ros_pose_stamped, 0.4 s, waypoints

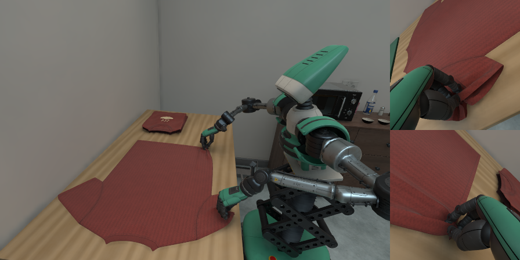R 524 -122 816, 1 -1 -100, 100 0 1, 0, tips 20 49 121, 30 57 126, 3 52 124, -12 50 122, -27 52 109. L 409 366 816, -1 -2 -100, -100 -1 1, 0, tips 17 -52 119, 27 -58 126, 4 -48 122, -12 -50 122, -27 -52 110. Base. Camera 481 982 1434, 10 -90 -42, -99 -13 4
right_pose: {position: {x: 0.5242, y: -0.1223, z: 0.8162}, orientation: {x: 0.708, y: 0.706, z: 0.001, w: 0.005}}
right_gripper: {position: 0.0000}
right_thumb: {thumb_x: 0.0200, thumb_y: 0.0486, thumb_z: 0.1207}
right_index: {index_x: 0.0298, index_y: 0.0572, index_z: 0.1259}
right_middle: {middle_x: 0.0034, middle_y: 0.0522, middle_z: 0.1238}
right_ring: {ring_x: -0.0121, ring_y: 0.0499, ring_z: 0.1217}
right_little: {little_x: -0.0273, little_y: 0.0519, little_z: 0.1092}
left_pose: {position: {x: 0.4089, y: 0.3659, z: 0.8160}, orientation: {x: 0.710, y: -0.704, z: 0.004, w: 0.008}}
left_gripper: {position: 0.0000}
left_thumb: {thumb_x: 0.0168, thumb_y: -0.0523, thumb_z: 0.1192}
left_index: {index_x: 0.0267, index_y: -0.0577, index_z: 0.1260}
left_middle: {middle_x: 0.0041, middle_y: -0.0480, middle_z: 0.1220}
left_ring: {ring_x: -0.0121, ring_y: -0.0502, ring_z: 0.1216}
left_little: {little_x: -0.0272, little_y: -0.0520, little_z: 0.1095}
base: {forward: 0.0000, left: 0.0000, turn_left: 0.000}

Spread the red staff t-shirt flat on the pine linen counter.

right_pose: {position: {x: 0.5234, y: -0.1218, z: 0.8116}, orientation: {x: 0.707, y: 0.707, z: -0.003, w: 0.003}}
right_thumb: {thumb_x: 0.0200, thumb_y: 0.0746, thumb_z: 0.1058}
right_index: {index_x: 0.0195, index_y: 0.0349, index_z: 0.1156}
right_middle: {middle_x: 0.0044, middle_y: 0.0452, middle_z: 0.1208}
right_ring: {ring_x: -0.0121, ring_y: 0.0498, ring_z: 0.1217}
right_little: {little_x: -0.0273, little_y: 0.0509, little_z: 0.1092}
left_pose: {position: {x: 0.4085, y: 0.3657, z: 0.8126}, orientation: {x: 0.710, y: -0.704, z: 0.001, w: 0.010}}
left_thumb: {thumb_x: 0.0198, thumb_y: -0.0743, thumb_z: 0.1062}
left_index: {index_x: 0.0192, index_y: -0.0357, index_z: 0.1161}
left_middle: {middle_x: 0.0050, middle_y: -0.0449, middle_z: 0.1207}
left_little: {little_x: -0.0271, little_y: -0.0520, little_z: 0.1095}
